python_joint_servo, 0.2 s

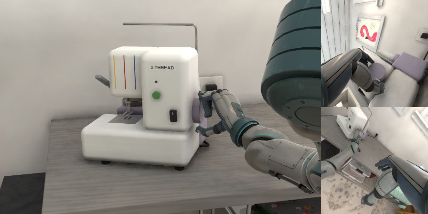R joints 152 5 52 102 -41 -38 47, 469 135 294, 0 0 -100, 78 62 0, 93, tips 15 -10 122, 21 103 119, 4 105 123, -13 105 119, -28 101 98. L joints 47 -4 -117 52 3 -42 130, 651 606 120, 21 94 -27, -45 -15 -88, 42, tips 15 -6 122, 15 -89 122, 6 -36 86, -9 -31 79, -18 -32 70. Torso joints 732. Camera -373 117 435, 83 49 -26, 50 -87 -3
right.servo_j([2.647, 0.082, 0.907, 1.780, -0.718, -0.662, 0.821])
right.gripper.move(0.093)
right.move_thumb(0.015, -0.010, 0.122)
right.move_index(0.021, 0.103, 0.119)
right.move_middle(0.004, 0.105, 0.123)
right.move_ring(-0.013, 0.105, 0.119)
right.move_little(-0.028, 0.101, 0.098)
left.servo_j([0.824, -0.075, -2.051, 0.906, 0.051, -0.725, 2.263])
left.gripper.move(0.042)
left.move_thumb(0.015, -0.006, 0.122)
left.move_index(0.015, -0.089, 0.122)
left.move_middle(0.006, -0.036, 0.086)
left.move_ring(-0.009, -0.031, 0.079)
left.move_little(-0.018, -0.032, 0.070)
torso.move(0.732)

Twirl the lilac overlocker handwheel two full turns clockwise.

left.servo_j([0.821, -0.071, -2.053, 0.902, 0.052, -0.731, 2.270])
left.move_ring(-0.008, -0.032, 0.078)
left.move_little(-0.018, -0.032, 0.071)
